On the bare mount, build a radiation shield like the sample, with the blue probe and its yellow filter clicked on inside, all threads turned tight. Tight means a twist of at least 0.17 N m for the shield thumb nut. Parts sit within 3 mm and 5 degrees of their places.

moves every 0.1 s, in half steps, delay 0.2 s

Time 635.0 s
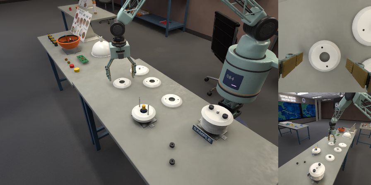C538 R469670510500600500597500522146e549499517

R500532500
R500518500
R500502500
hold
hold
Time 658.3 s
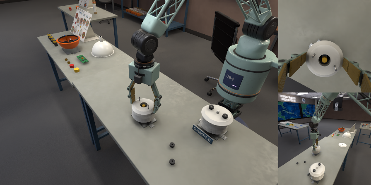C538 R505655425500600500585500447124e575485466

R500500500500500500514
hold
hold
hold
R500498500
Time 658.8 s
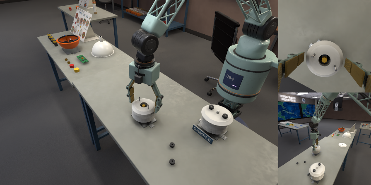C538 R505655425500600500585500447139e575485466

R500484500
R498468506500500500524
R498462540
R496470578500498500500
R494482604498496498500
R494492610500496498500
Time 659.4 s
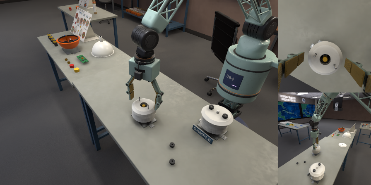C538 R504648433499600500585501447151e578479471

R494500612
R496500612502498500500
R494500612502498500500
R494498612
R494500612504498500500
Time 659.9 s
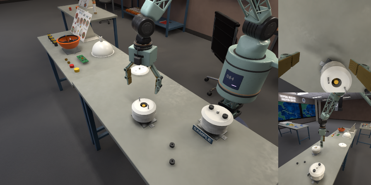C538 R503647462499600499587500450163e576473489

R494502612504496498500
R494500612
R494500612502498500500
R496500612502498500500
R494500612504498500500
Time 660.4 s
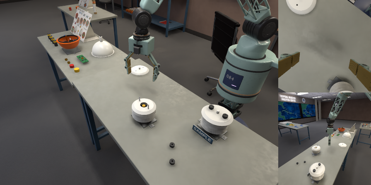C538 R502648491500600499588499452163e574470506

R494502610504498500500
R494500610504498500500
R496500612504498500500
R494502612504496500500
R494506612
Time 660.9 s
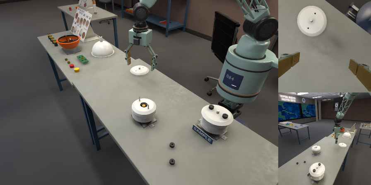C538 R501647520500600499589500454163e573469524

R494512608504498500500
R494530598504498500500
R496548586504496500500
R496568564
R498576542502498500500
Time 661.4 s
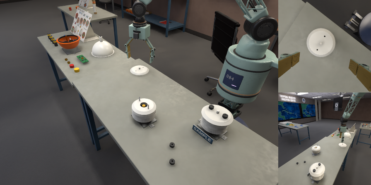C538 R500652545500600499590500456163e570473540

R498568520
R500550508504498502500
R502526500
hold
hold
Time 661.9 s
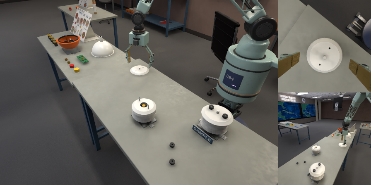C538 R500667553500600500591499458163e561483545

hold
R498516500
R498532500
R498546500
R500544500
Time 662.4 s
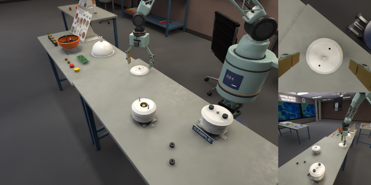C538 R500671553500600500591500458163e560485545

R500530500
R500516500
R502504500
hold
hold
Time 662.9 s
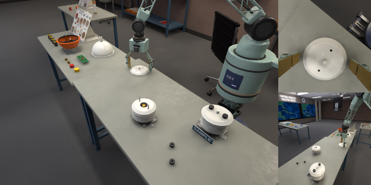C538 R500678553500600500591500458163e556490545

R500500500500500500475
hold
hold
hold
hold
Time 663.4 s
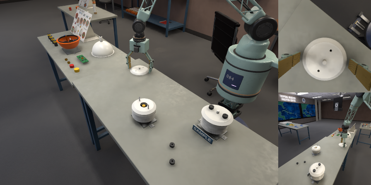C538 R500678553500600500591500458143e556489545

hold
R500502500500500500494
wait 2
R500484500
R500462500500496500500
R500430498500486500500
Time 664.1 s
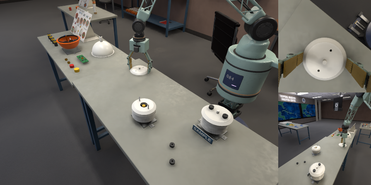C538 R500677553500600500591500458142e556489545

R500408494500478500500
R502392486500472498500
R500392474500468498500
R500402456500466498500
R502414440500464498500
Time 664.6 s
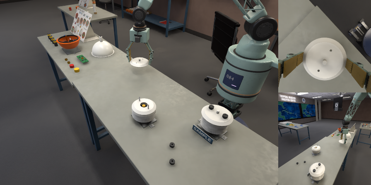C538 R500654550499600500597501478142e570474541

R504436420500464498500
R504458404498466498500
R504480392498468498500
R504494388498472498500
R506502388498472500500
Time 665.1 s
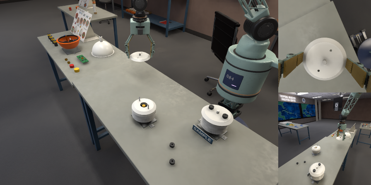C538 R501638526500600501599500512142e578465528

R506502388496472500500
R506500388496474500500
R504500388496474500500
R506500388496474500500
R506500390496472500500
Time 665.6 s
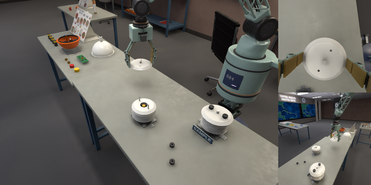C538 R502639500500600501594500533142e579465511

R506500390496472500500
R504502390498474498500
R504502390498474500500
R504500388496474500500
R506498388496472500500
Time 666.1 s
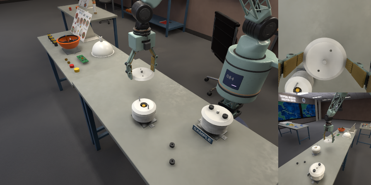C538 R503639468500600502582499557142e580468494

R504500388496472500500
R506504388496472500500
R506502390496474500500
R504504394496474500500
R504510402496474500500
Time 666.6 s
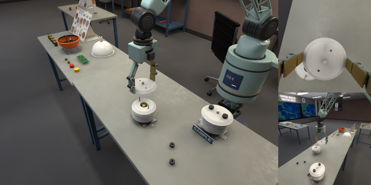C538 R504639439500600501565499576142e581473478

R502518426496478500500
R502518454496484502500
R500514480496492502500
hold
R500498502498500500500
